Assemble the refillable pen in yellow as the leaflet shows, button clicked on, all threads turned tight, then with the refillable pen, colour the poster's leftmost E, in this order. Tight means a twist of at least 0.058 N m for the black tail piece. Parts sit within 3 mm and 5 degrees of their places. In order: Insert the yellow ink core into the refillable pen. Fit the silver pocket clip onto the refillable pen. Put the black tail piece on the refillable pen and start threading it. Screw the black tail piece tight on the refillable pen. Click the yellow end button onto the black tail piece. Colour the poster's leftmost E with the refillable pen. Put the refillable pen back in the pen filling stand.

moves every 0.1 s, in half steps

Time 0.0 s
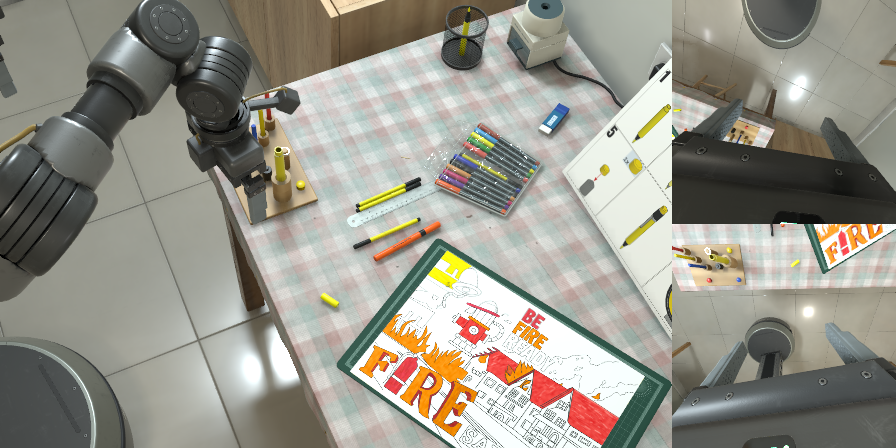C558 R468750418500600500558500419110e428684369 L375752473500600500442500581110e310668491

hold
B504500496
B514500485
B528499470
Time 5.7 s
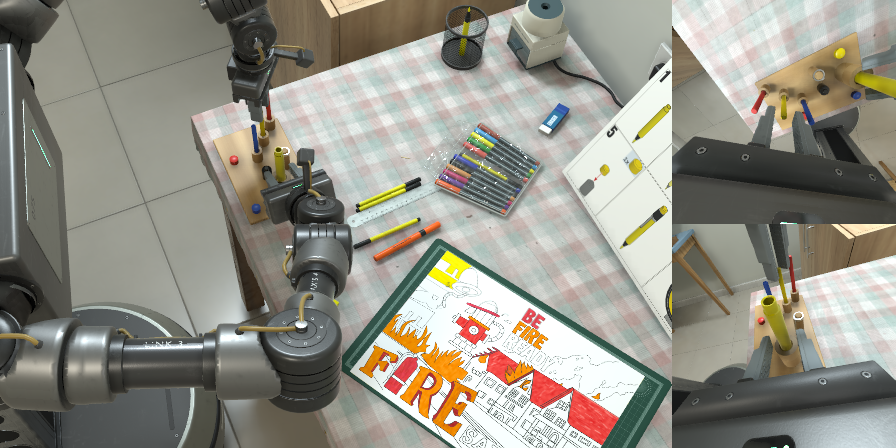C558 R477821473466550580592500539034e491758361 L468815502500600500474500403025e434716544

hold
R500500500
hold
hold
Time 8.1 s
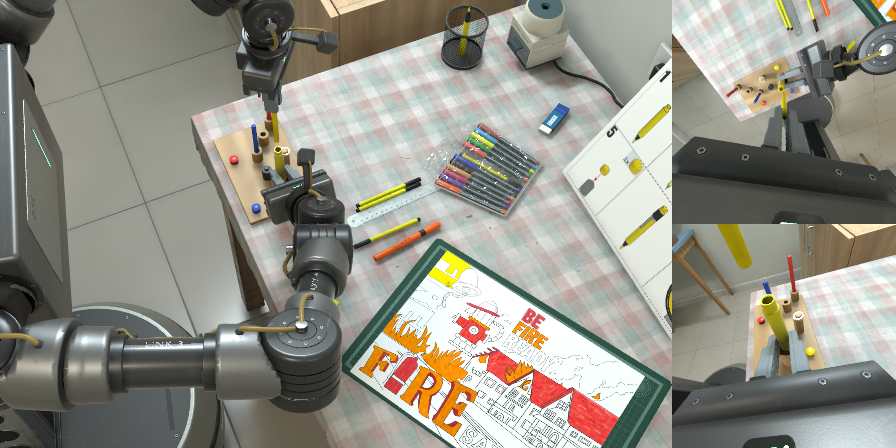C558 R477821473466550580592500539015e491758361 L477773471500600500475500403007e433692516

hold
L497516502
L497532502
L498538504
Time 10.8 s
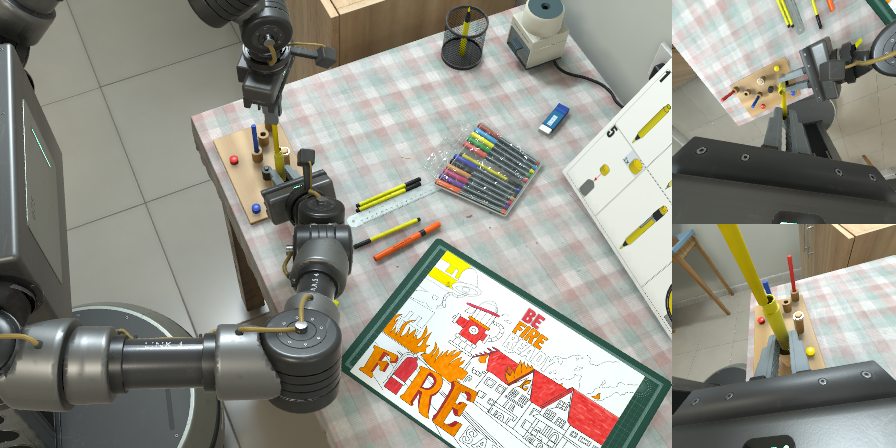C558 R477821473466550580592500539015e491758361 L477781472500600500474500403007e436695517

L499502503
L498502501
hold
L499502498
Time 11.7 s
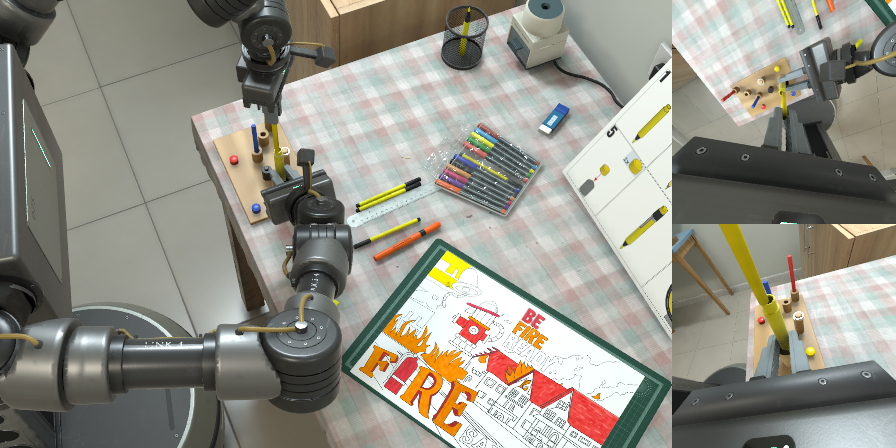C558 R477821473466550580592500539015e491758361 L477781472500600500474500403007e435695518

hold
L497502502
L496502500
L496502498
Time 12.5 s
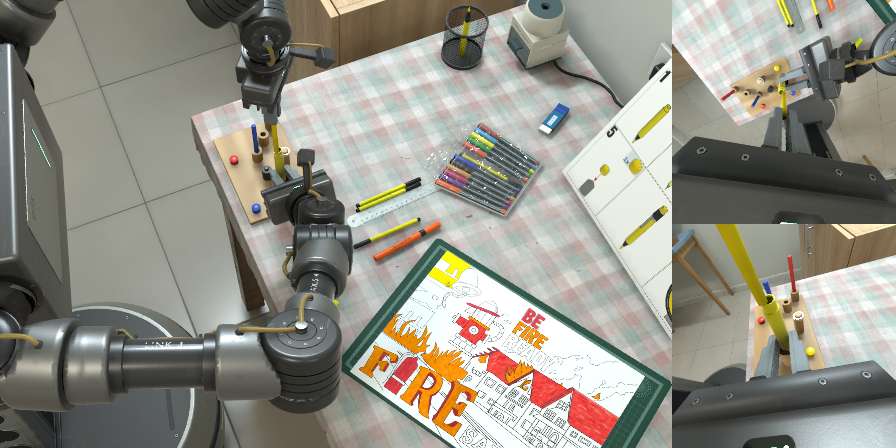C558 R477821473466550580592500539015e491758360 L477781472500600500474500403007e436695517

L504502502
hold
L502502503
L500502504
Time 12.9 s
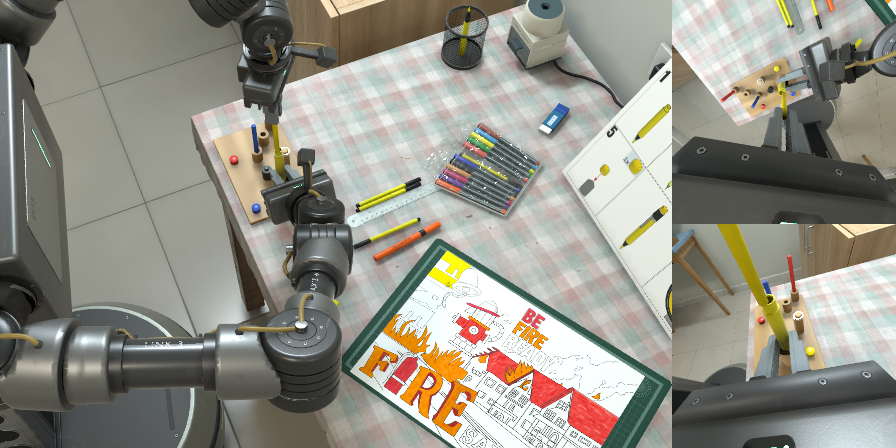C558 R477821473466550579592500539015e491758361 L477781472500600500474500403007e436695518

L499502503
L497502499
hold
hold
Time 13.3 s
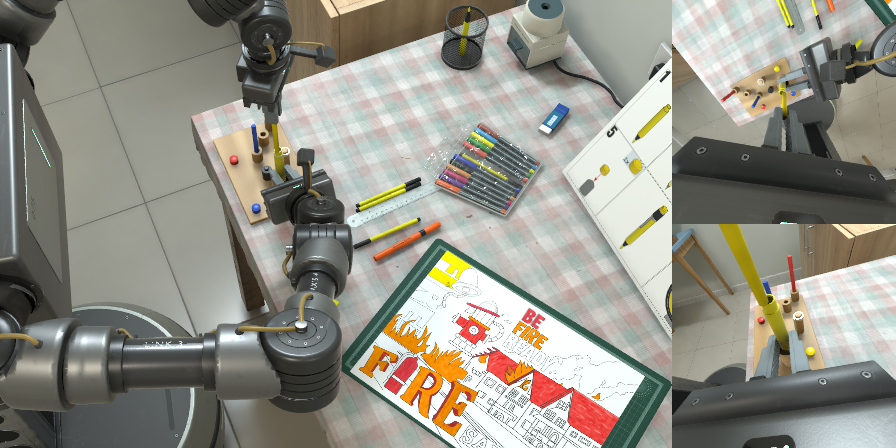C558 R477821473466550580592500539015e491758361 L477781472500600500475500403007e435695518

hold
L499502503
L498502504
hold
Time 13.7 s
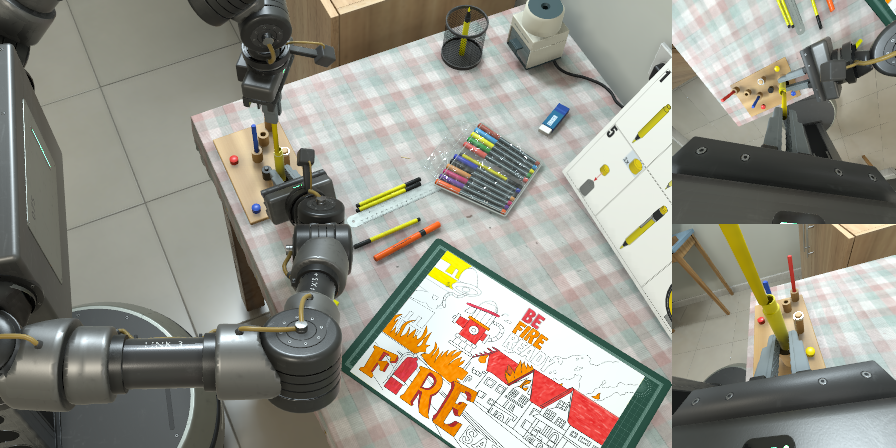C558 R477821473466550579592500539015e491758361 L477781472500600500475500403007e435695518

L496502500
L495502496
L499502494
L501502494
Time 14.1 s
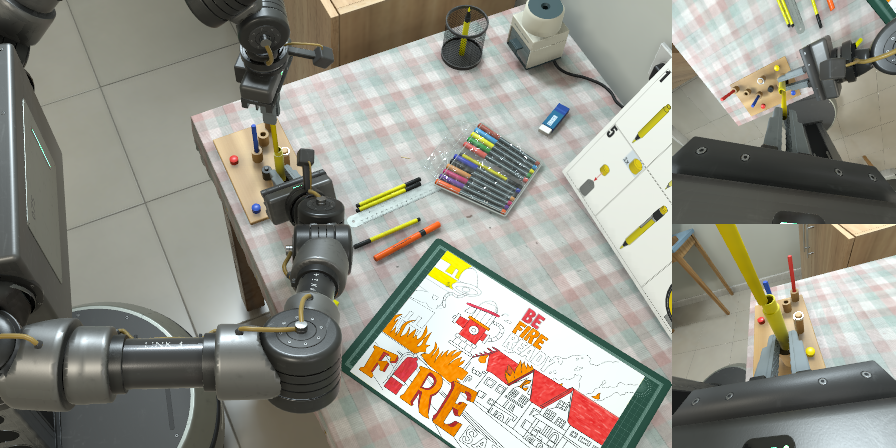C558 R477821473466550580592500539015e491758360 L476781472500600500474500403007e435695518

L505502497
L506502499
L506502501
L503502505
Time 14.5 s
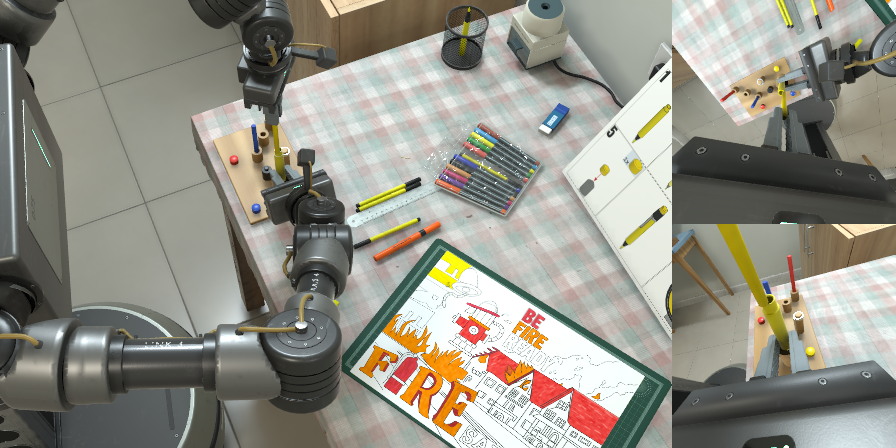C558 R477821473466550580592500539015e491758360 L477781472500600500474500403007e436695517

L501502506
L499502506
L495502503
L496502500
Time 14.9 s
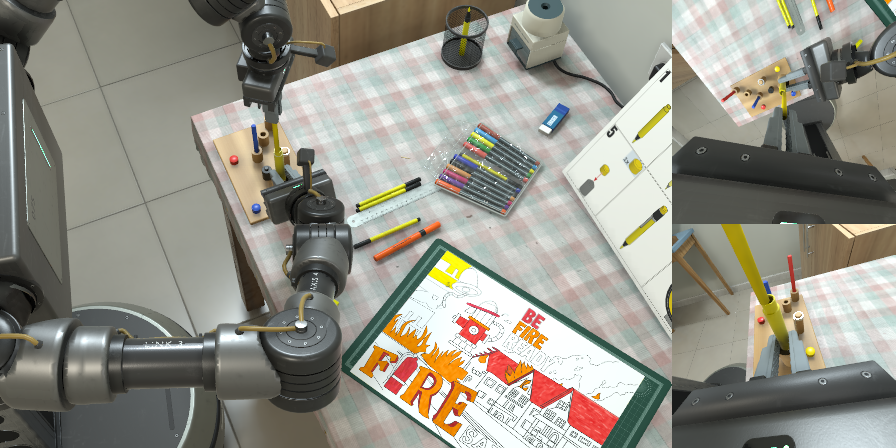C558 R477821473466550579592500539015e491758361 L477781472501600500475500403007e435696518

L498502497
hold
hold
hold
hold
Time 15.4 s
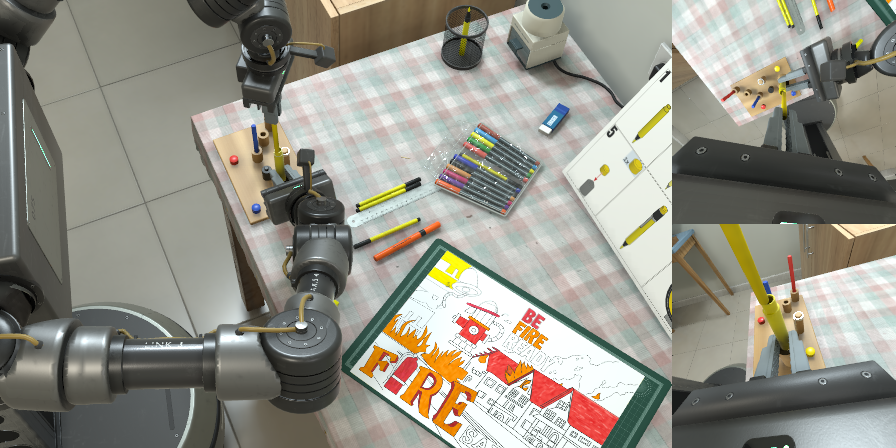C558 R477821473466550580592500539015e491758360 L477781472500600500475500403007e436695518

L498502501
hold
L497502499
hold
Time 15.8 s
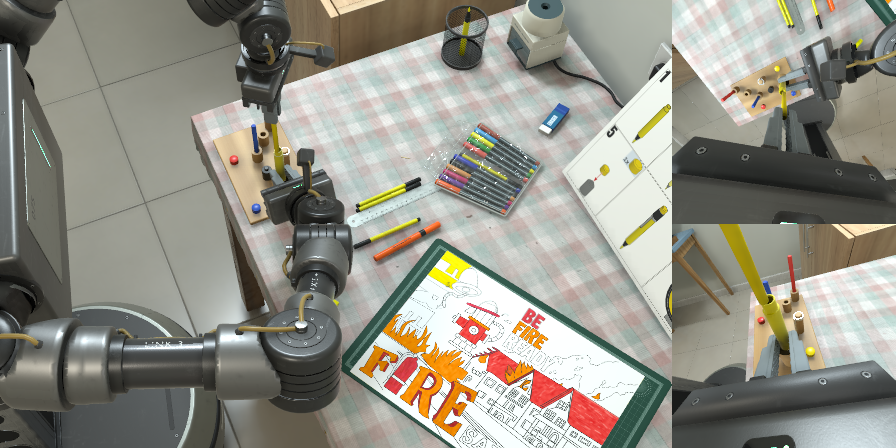C558 R477821473466550580592500539015e491758361 L477781472501600500475500403007e435695518

L498502497
L500502496
L502502496
L503502498
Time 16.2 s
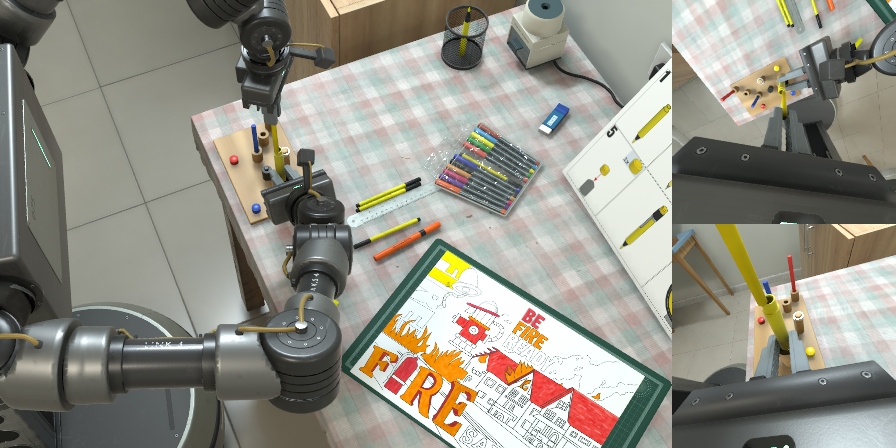C558 R477821473466550580592500539015e491758360 L477781472500600500474500403007e436695518

L504502502
hold
L502502503
L499502503
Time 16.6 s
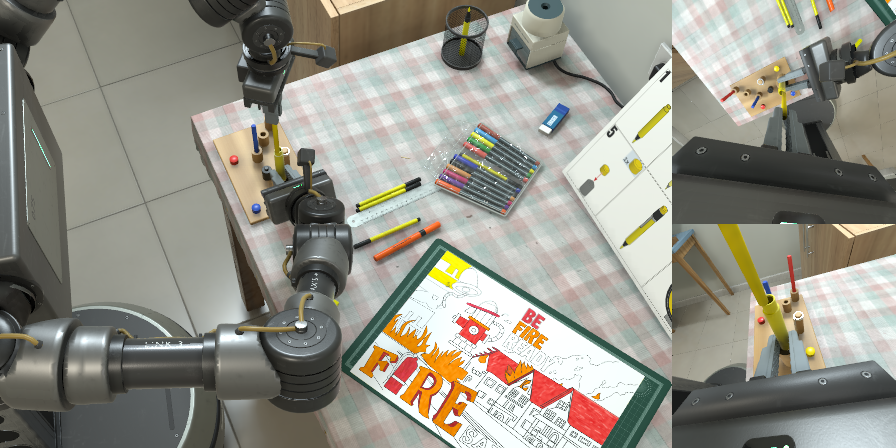C558 R477821473466550579592500539015e491758361 L477781472500600500474500403007e436696518

L498502504
L497502502
hold
L501502497
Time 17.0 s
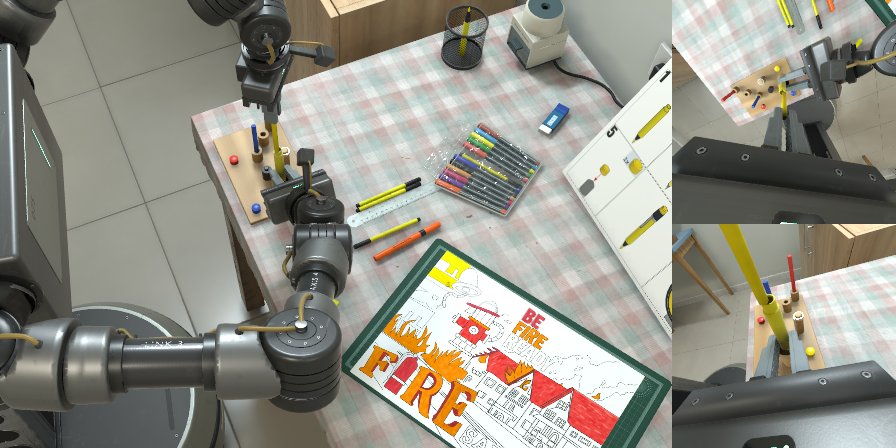C558 R477821473466550579592500539015e491758361 L477781472501600500475500403007e435696518

hold
hold
hold
hold
L500496504
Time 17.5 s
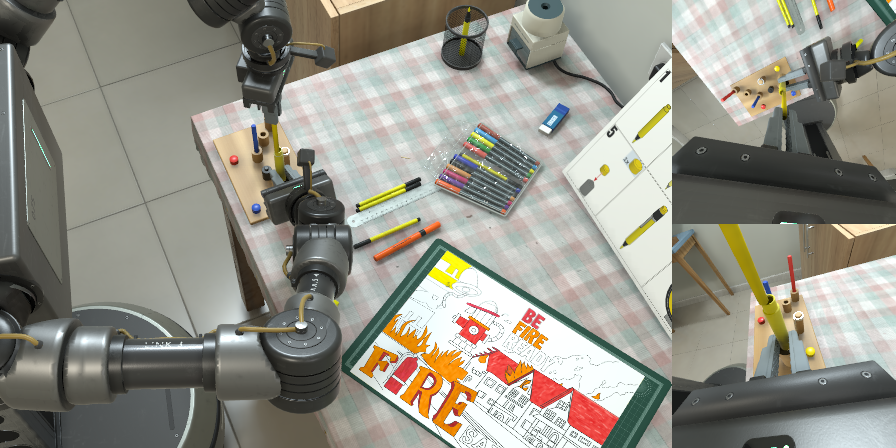C558 R477821473466550580592500539015e491758360 L477781472500600500475500403007e436695518

L501490506
hold
L502496503
L501504502
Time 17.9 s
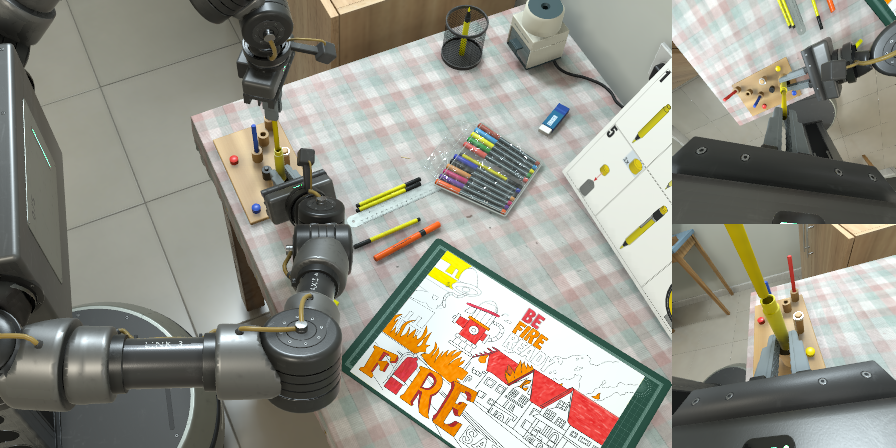C558 R477821473466550580592500539015e491758361 L477779473500600500474500403007e435695518

L501508502
L500510500
L500510500
L500510500
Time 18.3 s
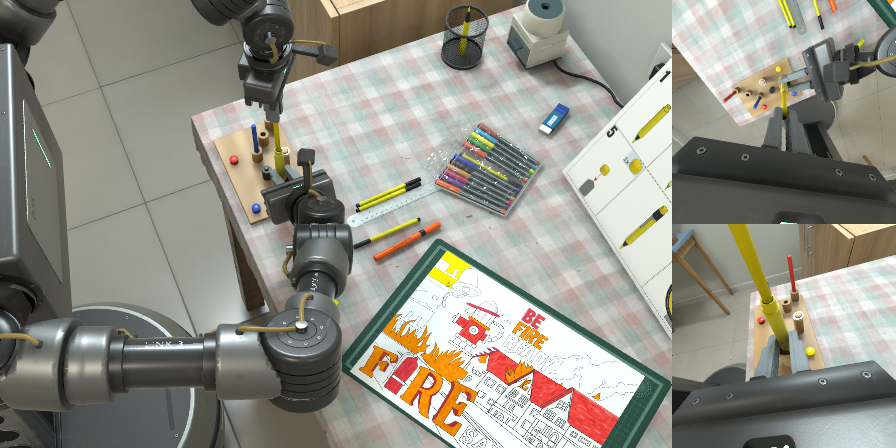C558 R477821473466550580592500539015e491758361 L477781473500600500474500403007e436696519

L500508500
L500506500
hold
hold
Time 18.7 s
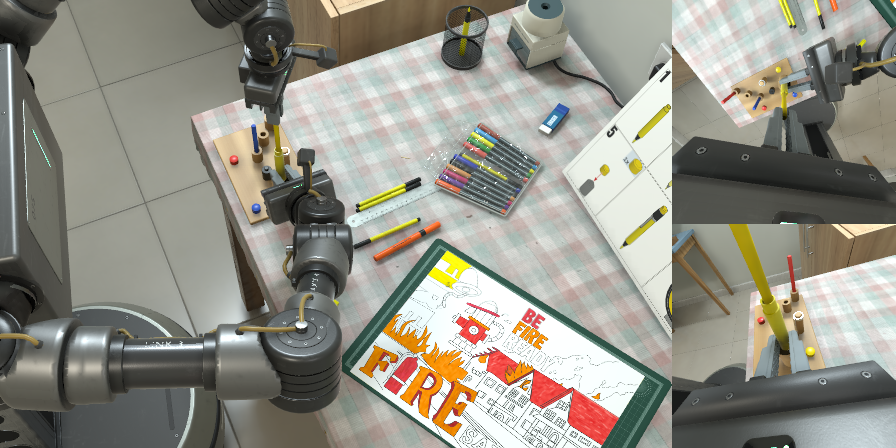C558 R477821473466550580592500539015e491758361 L477783473500600500475500403007e436697519

hold
L499530498
L499564498e524530504
L500586500
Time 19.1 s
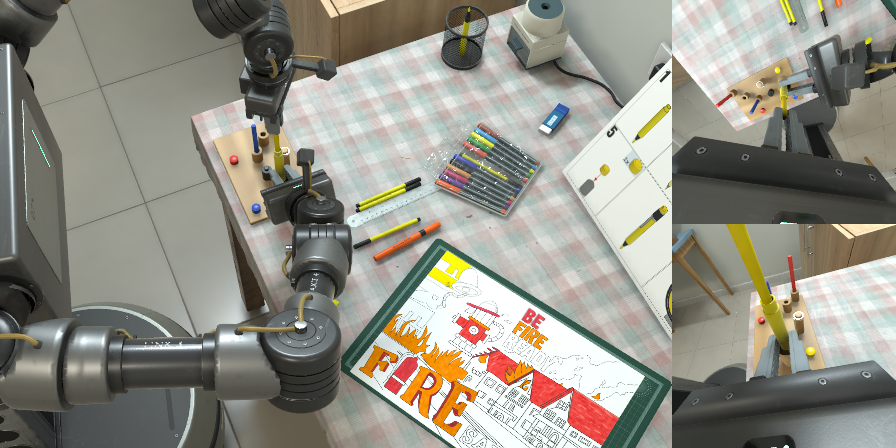C558 R477821473466550580592500539015e491758361 L477791473500600500474500403007e439700519

L501586502
L498570501
L498546501500500500517
L500522500
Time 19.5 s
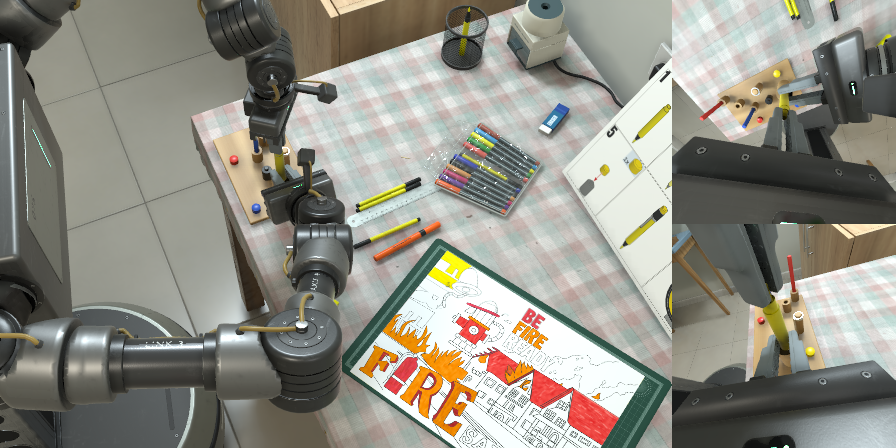C558 R477821473466550580592500539015e491758361 L477803473500600500474500403007e444708520

hold
hold
hold
hold
L498496501500498500500
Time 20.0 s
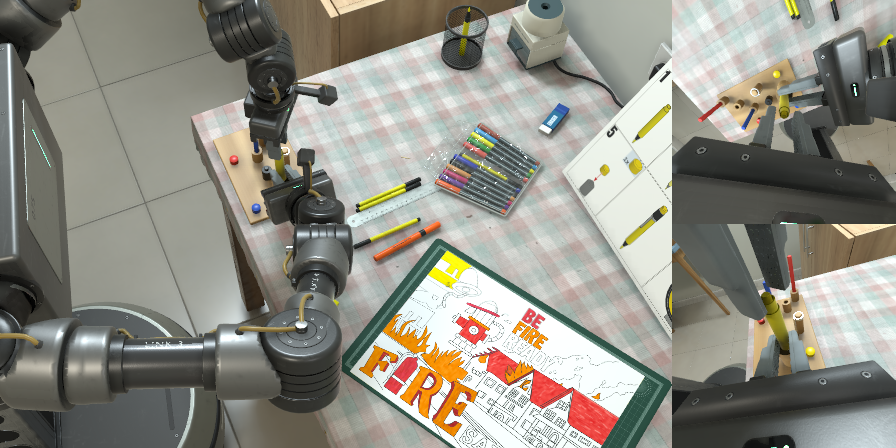C558 R477821473466550580592500539015e491758361 L477803473500600500474500403024e445709520

L499482503500494500500
L501470509500486500500
L503478531500464500503
L505502553500438500505
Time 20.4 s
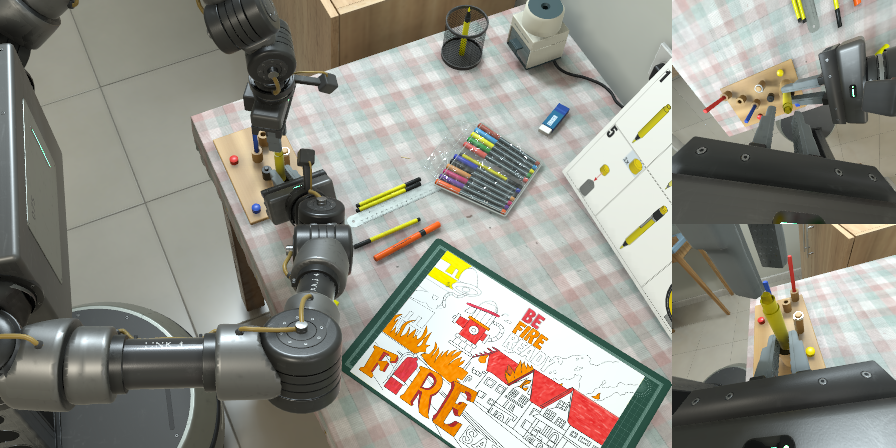C558 R477821473466550580592500539015e491758361 L477799475500600500486500401024e443707522

L506534567500416500500e492530552
L505562565500404500505e500546549
L503582543500400500500
L502588518500404500500
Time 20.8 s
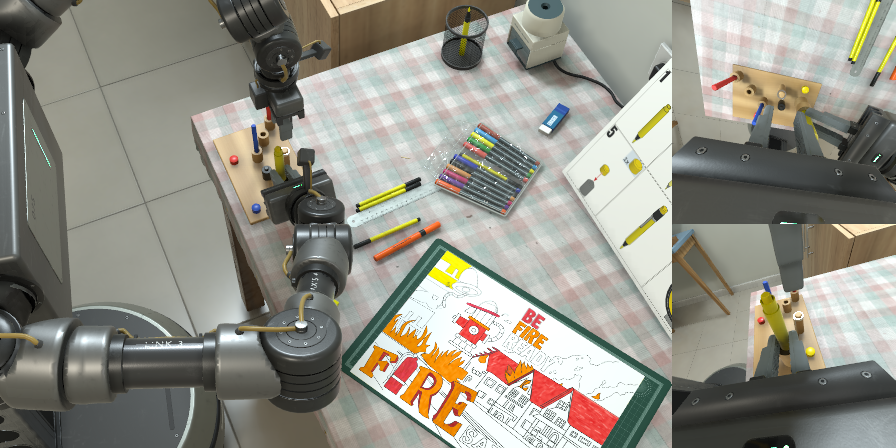C558 R477821473466550580592500539015e491758360 L478810487500600500547500411030e443716531

L500576504502426499500
L500556500502450499500
L499530498500474500500
L499512498
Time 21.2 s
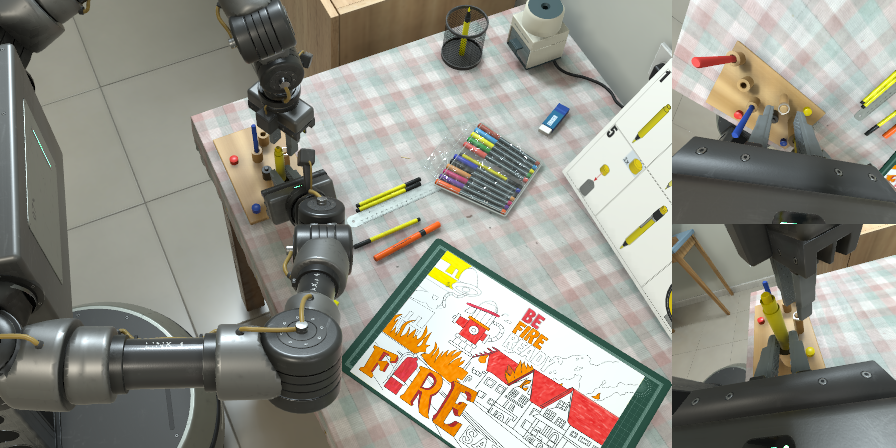C558 R477821473466550580592500539015e491758360 L478822488500600500577500436030e446725533

L500502500
hold
hold
L500512500
L498524501
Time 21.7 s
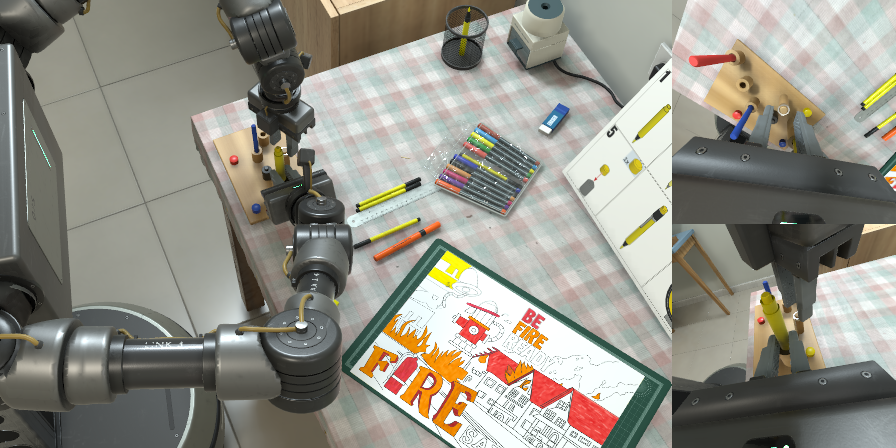C558 R477821473466550580592500539015e491758361 L478823488500600500577500436030e447726533

L498526501
L500520500
L500512500
hold
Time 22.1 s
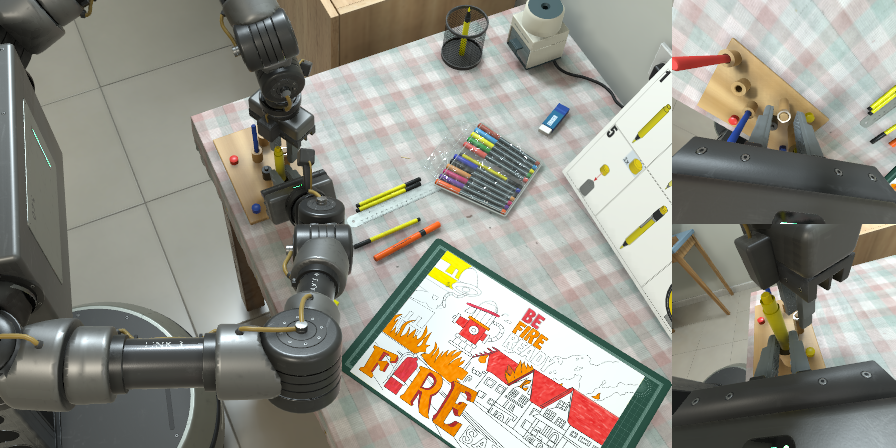C558 R477821473466550580592500539015e491758360 L478827488500600500577500436030e448729533

hold
L500498500502500499470
hold
hold
hold
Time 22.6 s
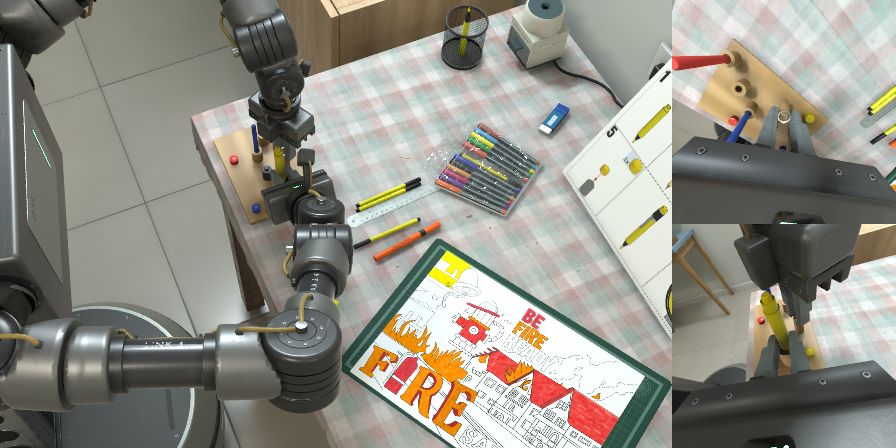C558 R477821473466550580592500539015e491758360 L478827488500600501577500436017e448729533

hold
hold
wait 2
L498474501e491476501
L498446501e483458503
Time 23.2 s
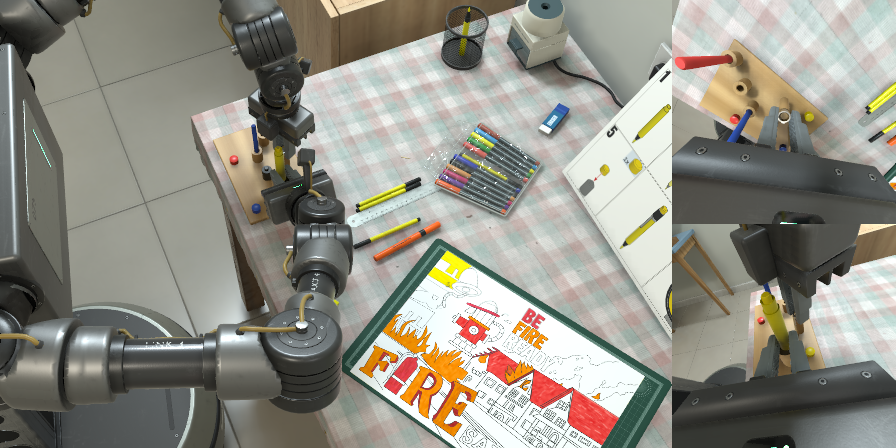C558 R477821473466550580592500539015e491758360 L478824488500600500577500436016e447728532

L499422498500508500500e478444502
L500414496498516501500e474440500
L499402487500530500500
L496392474500542500500
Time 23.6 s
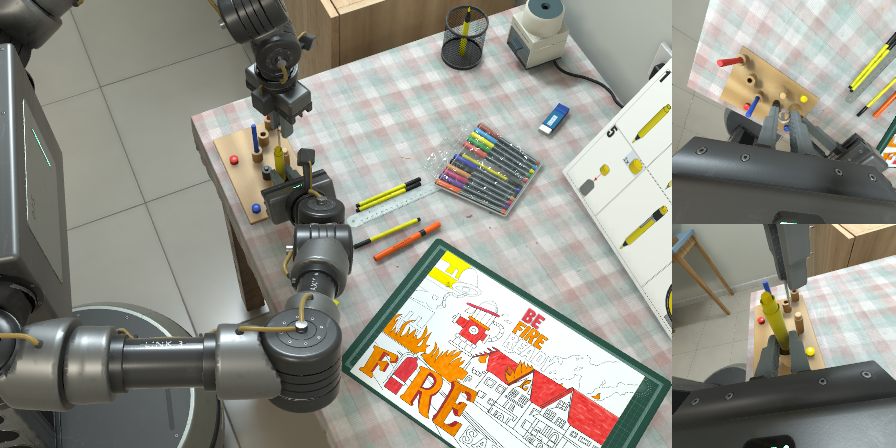C558 R477821473466550580592500539015e491758361 L478806486501600500567500426016e442716532

L493394458500550500500
L491408444501548502500
L491442440501540502500
L492474446500530500500
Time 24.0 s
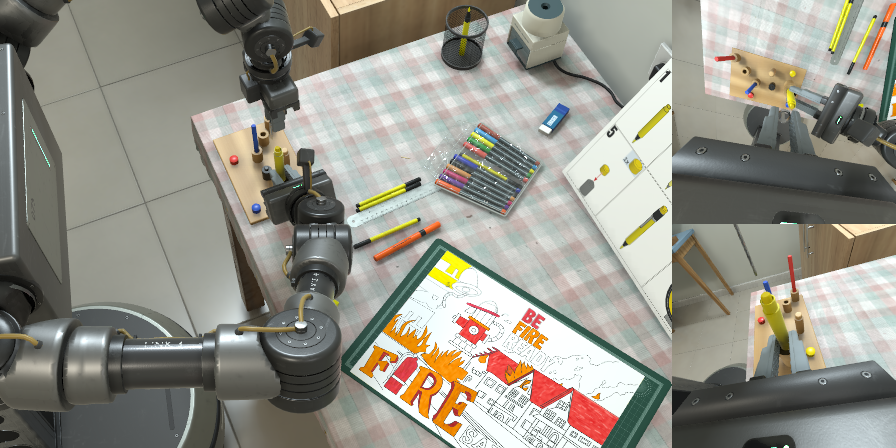C558 R477821473466550580592500539015e491758361 L476790476500600501541500409016e439704524

L495510465500520500500
L498534485498510501500
L501546497498504501500e515522498
L501542502
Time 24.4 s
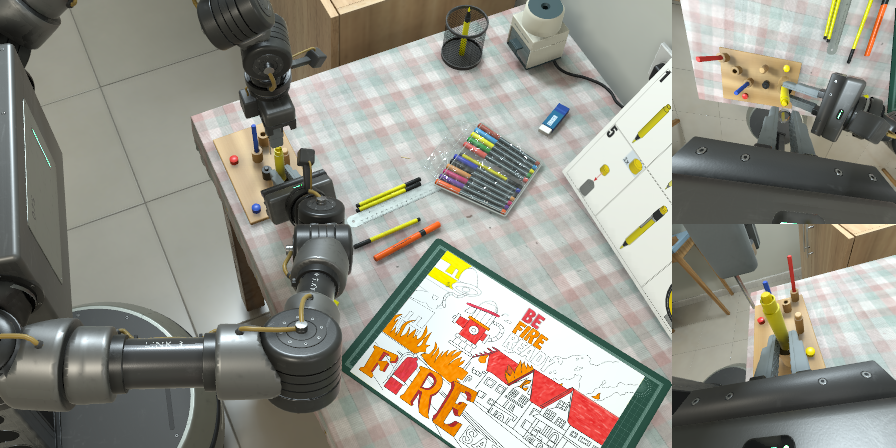C558 R477821474466550580592500539015e491758361 L476797473500600500535500406016e442706521

L500526500
hold
L498502501
hold
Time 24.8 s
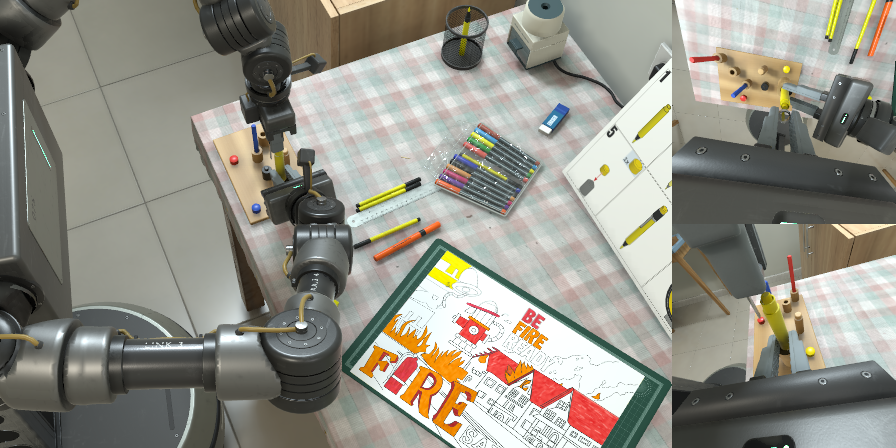C558 R477821473466550580592500539015e491758360 L476799473500600500535500406016e443708521

hold
hold
L504506500
L507514500
L506518501
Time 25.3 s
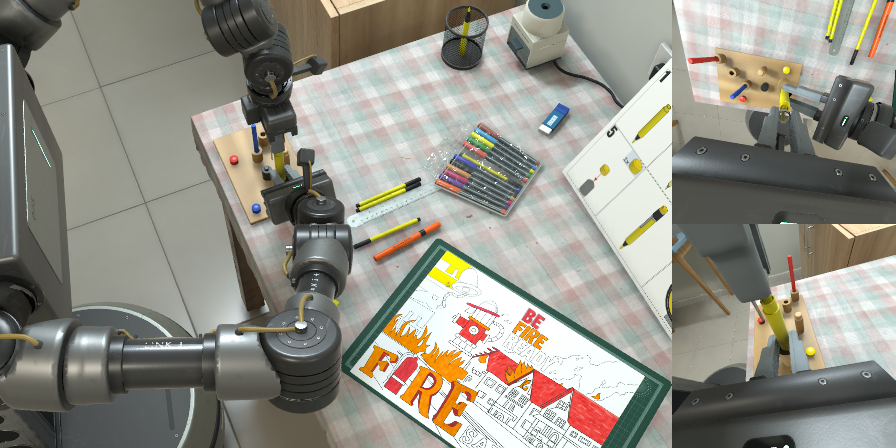C558 R477821473466550580592500539015e491758360 L477800473500600500535500406016e444709521

L503516501
L503512501
L500510500
L500508500
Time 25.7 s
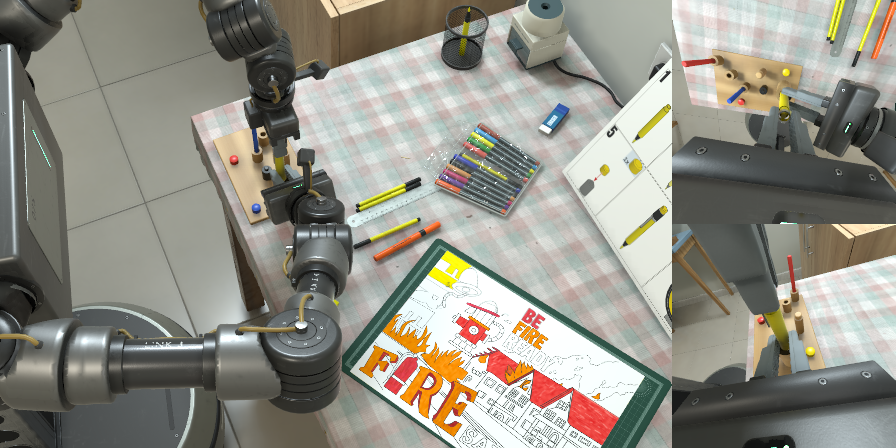C558 R477821473466550580592500539015e491758360 L477803473500600500535500406016e445711521

L500506500
L500504500
L500504500
hold
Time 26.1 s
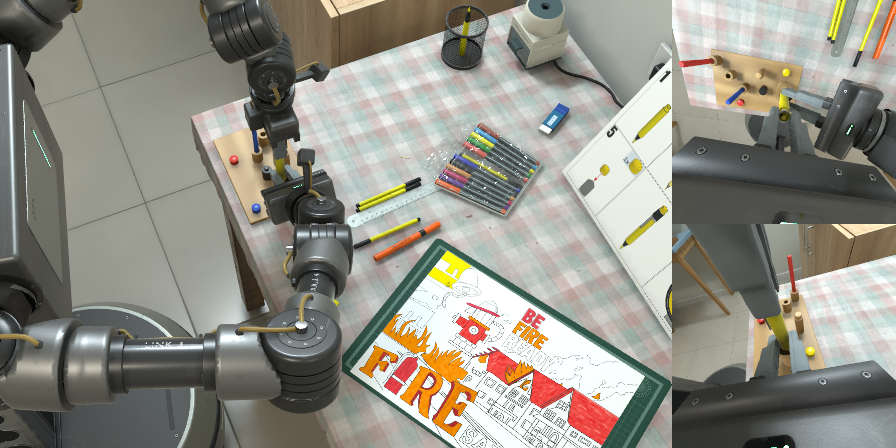C558 R477821473466550580592500539015e491758360 L477804473500600500535500406016e446711521

hold
hold
L500504500
L500508500
L500510500
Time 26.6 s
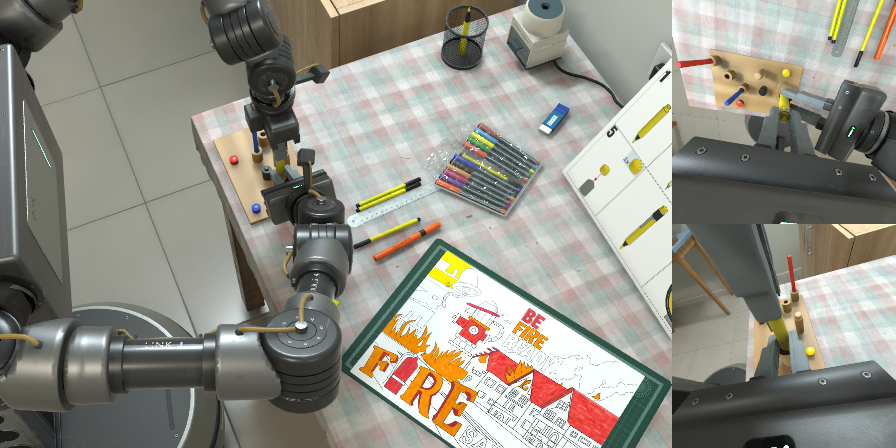C558 R477821473466550580592500539015e491758360 L477805473500600500535500406016e446712521

L500508500
hold
L500502500500500500511
hold
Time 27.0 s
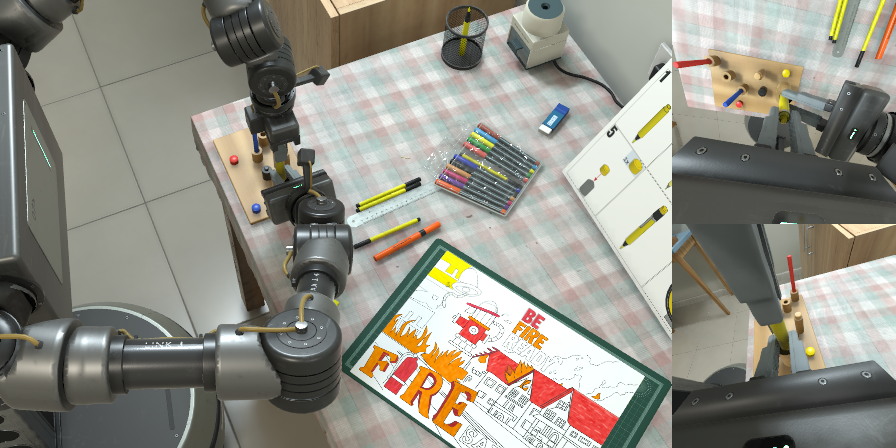C558 R477821473466550580592500539015e491758360 L477806473500600500535500406019e446713521

hold
hold
L497496499
L497480499500502500500
L497464502500508500500
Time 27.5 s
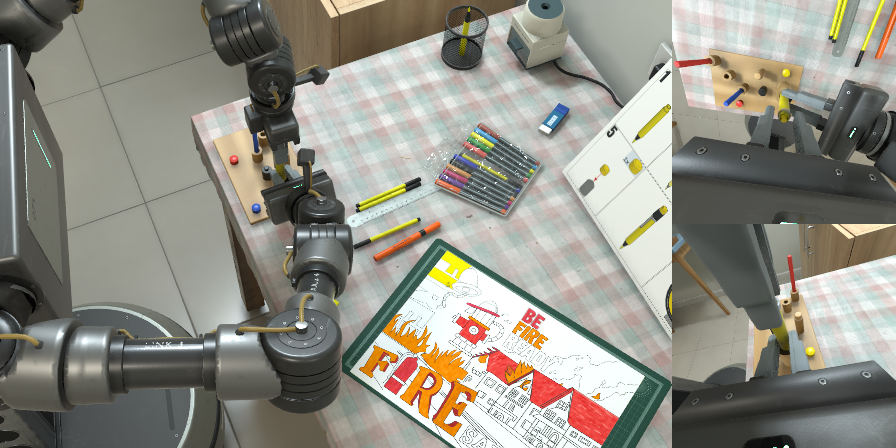C558 R477821473466550580592500539015e491758360 L477805473500600500535500406027e446712521

L485464518500528500500
L472478534500550500503
L460504546500568500500
L459530549500578500500e478502544
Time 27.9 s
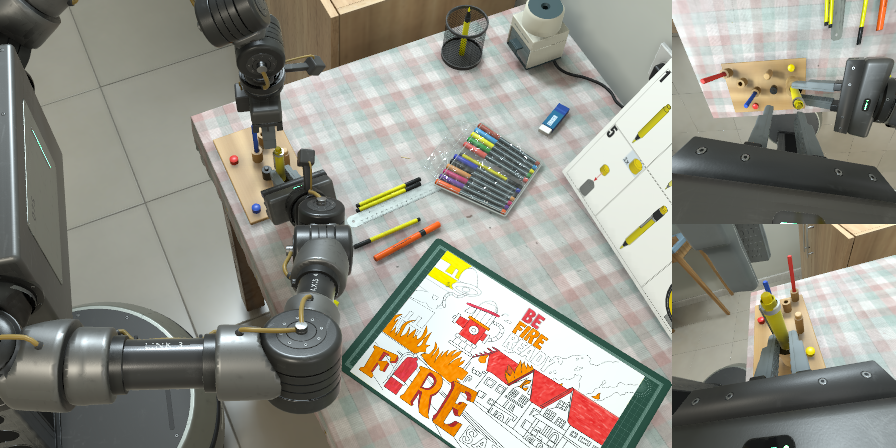C558 R477821473466550580592500539015e491758360 L473801478500600500505500400030e441708527

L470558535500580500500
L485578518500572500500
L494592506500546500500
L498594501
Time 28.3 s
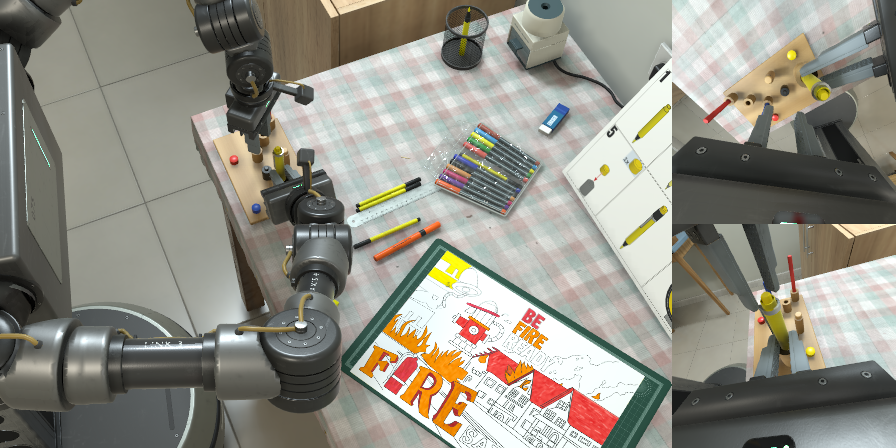C558 R477821473466550580592500539015e491758361 L468815483500600500460500409030e443716531

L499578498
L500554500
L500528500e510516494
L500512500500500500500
